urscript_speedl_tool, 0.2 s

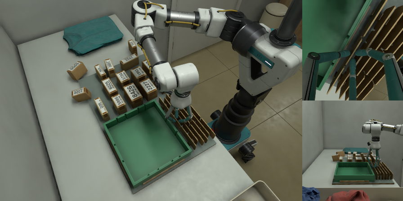R 108 806 461, 0 100 0, 86 0 50, 14, tips 0 -13 199, 11 7 200, -11 7 200. Base. Camera 875, -1 82 57, 100 1 0

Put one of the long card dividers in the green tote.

speedl(in_tool([0.000, 0.000, 0.000, 0.00, 0.00, 0.00]), a=5)
rq_move(248)
set_thumb([0.000, 0.020, 0.005])
set_index([-0.023, -0.015, 0.001])
set_middle([0.023, -0.015, 0.001])
set_base([0.000, 0.000, 0.00])
